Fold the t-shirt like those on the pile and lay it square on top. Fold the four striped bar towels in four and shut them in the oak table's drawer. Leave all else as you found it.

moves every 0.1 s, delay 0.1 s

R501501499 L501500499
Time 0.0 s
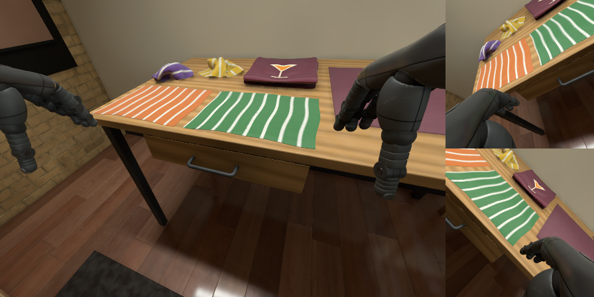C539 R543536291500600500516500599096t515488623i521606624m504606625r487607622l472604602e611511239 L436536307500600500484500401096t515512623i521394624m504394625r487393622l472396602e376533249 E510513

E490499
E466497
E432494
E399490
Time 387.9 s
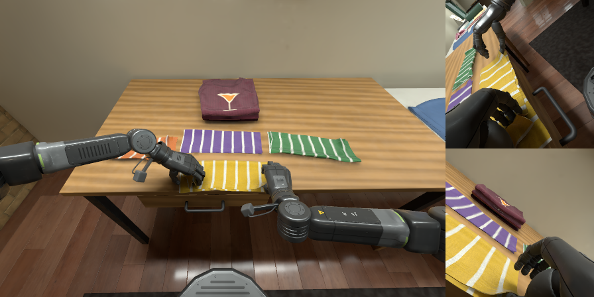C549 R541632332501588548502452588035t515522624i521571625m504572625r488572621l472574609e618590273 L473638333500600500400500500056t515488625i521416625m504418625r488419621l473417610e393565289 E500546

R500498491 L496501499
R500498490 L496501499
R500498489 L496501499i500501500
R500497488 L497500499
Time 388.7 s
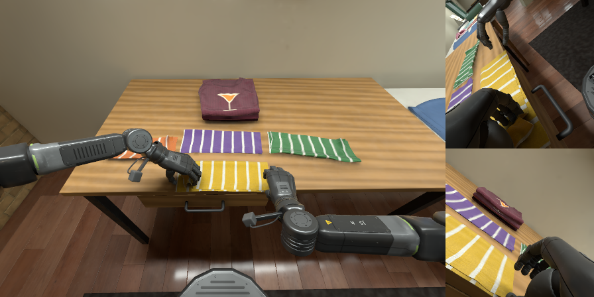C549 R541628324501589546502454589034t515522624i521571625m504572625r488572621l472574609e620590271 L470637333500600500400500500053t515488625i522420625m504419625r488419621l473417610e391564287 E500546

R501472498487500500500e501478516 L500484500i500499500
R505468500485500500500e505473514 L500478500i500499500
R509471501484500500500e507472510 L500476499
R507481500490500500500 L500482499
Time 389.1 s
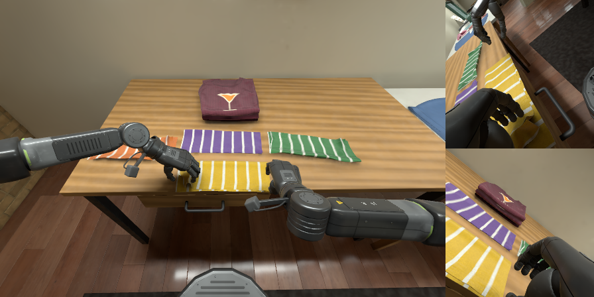C549 R543617323501596529502471596034t515522624i521571625m504572625r488572621l472574609e621580276 L470629333500600500400500500054t515488625i521419625m504419625r488419621l473417610e390559287 E500546

R503493499 L500493499
R500500499499500500500
hold
hold
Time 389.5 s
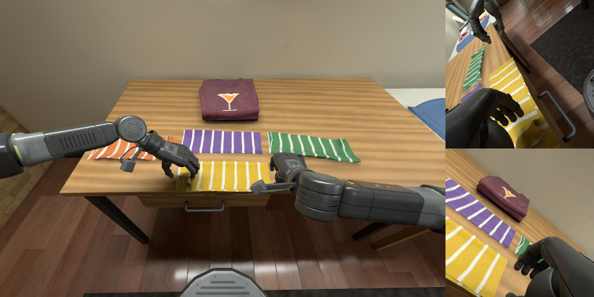C549 R544614323501597523502477597034t515522624i521571625m504572625r488572621l472574609e622579277 L470626333500600500400500500054t515488625i521419625m504419625r488419621l473417610e390559287 E500546

R500501499
hold
hold
R500501498 L501500499
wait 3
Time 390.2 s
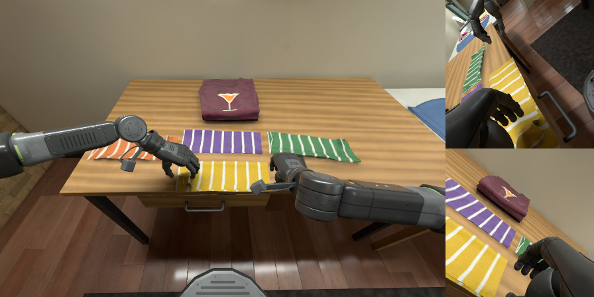C549 R544614323501597523502477597034t515522624i521571625m504572625r488572621l472574609e622579277 L470626333500600500400500500054t515488625i521419625m504419625r488419621l473417610e390559287 E500546

R504500502499496500500t500494500i500506500m500505500r500506500l500506500 L500501495499497500500t500495500i500506500m500506500r500505500l500504500
R508499505498493500500t500491500i500509500m500509500r500510500l500509500 L500500491499493499500t500489500i500511500m500511500r500511500l500510500
R513497508498489500500 L500500485498489498500t500488500i500512500m500511500r500512500l500510500
R515497510497486500500t500495500 L500500482497486497500t501496500i500502500m500501500r500506500
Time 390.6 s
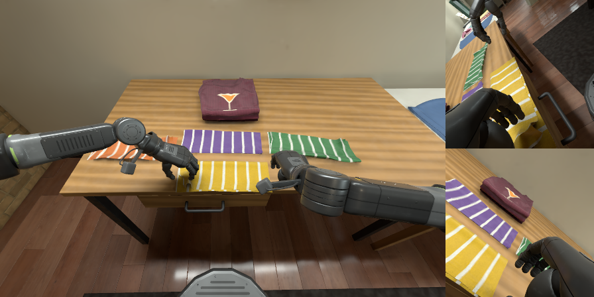C549 R546613325499598521494479598049t515515624i521579625m504579625r488580621l472582609e626575272 L470626330501600498400501491036t515479625i521429625m504428625r488428621l473426610e387558284 E500546

R516496511497485500500 L500500481497484496500t501484496i500508498m500504498r500503500l500503500
R516496512497485500500i500501500l500501500 L499500482497484495500t500497500i500502500m500502500
R516496511497485499500 L499500482497485495500t500491498i500506499m500504499
R517497512497485499500 L499500483497485495500t500505501i500498501m500500501
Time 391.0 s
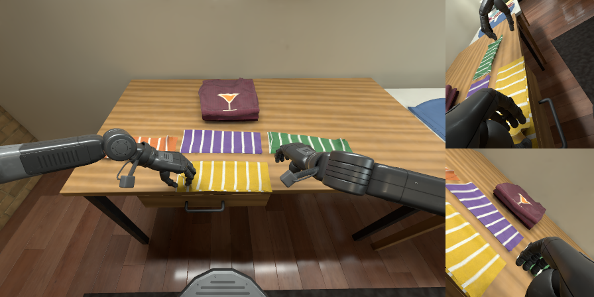C549 R553611330496599515473484595053t515513624i521581625m504581625r488581621l472583609e633567264 L470626323508600495405506470024t515471624i521433625m504431625r488431621l473428610e382558278 E500546

R516497512498485499500 L500500484498485495500m500500501
R517498512498485499500 L500501484498485494500i500498501
R516498511498486499500 L500501485498485494500e490496484
R516498511498486499500 L500501486498485494500
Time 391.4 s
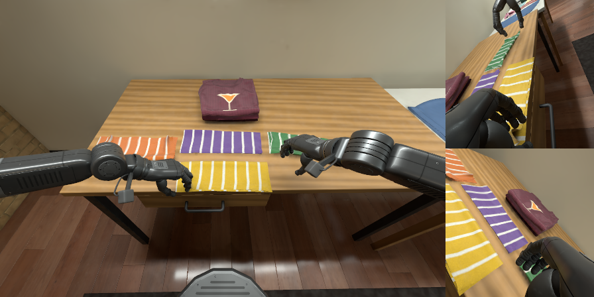C549 R559610334495599511454488588053t515513624i521581625m504581625r488581621l472584609e636562260 L470625316517598495414512451028t515474624i521432626m504431626r488431621l473429610e377557271 E500546

R516499511498486499500 L501500488499486493500
R516499512498486499500 L501502488499486493500
R516500512498486499500 L500501490499486493500
R516499511498486498500 L500501491500486493500
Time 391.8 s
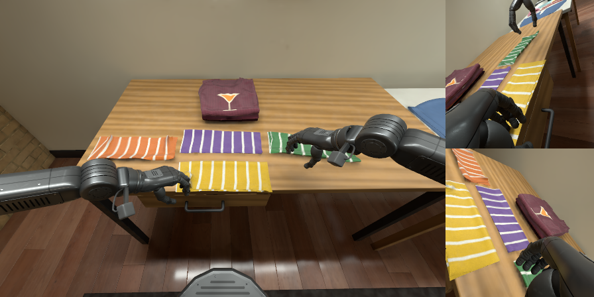C549 R566609339494600507438491578053t515513624i521581625m504581625r488581621l472584609e636560259 L471625312527596498426519435028t515475624i521432626m504431626r488431621l473429610e374560264 E500546

R516500511499486498500 L500501492500486493500
R516500511499486498500 L501502493501487493500
R516500511499487499500 L501502495501487493500
R516500511499487498500e496498510 L501502497502487492500
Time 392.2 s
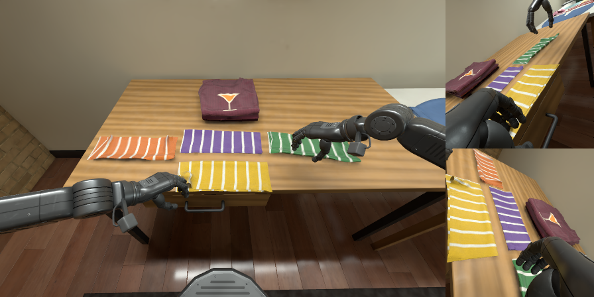C549 R572609344495600504424494565053t515513624i521581625m504581625r488581621l472584609e635561262 L472625309536593504442526423028t515475624i521432626m504431626r488431621l473429610e372566257 E500546

R516501511499487498500e495498512 L502503498502487492500
R516501511499487498500 L502506498502487493500
R516502510499487499500 L504510498503488493500
R516502510500487499500 L505515499504488492500
